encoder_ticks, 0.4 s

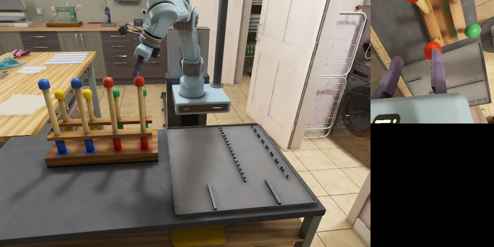R joints 15 40 -7 47 -55 107 -135, 627 -273 1228, -7 -43 -90, -99 17 0, 47. Torso joints 548. Base. Camera 1456 -220 1478, -86 11 -49, 12 99 1
2223,2505,1972,2582,1420,3266,512,47,548,0,0,2048

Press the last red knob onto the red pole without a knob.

2186,2416,1970,2688,1413,3262,546,47,548,0,0,2048
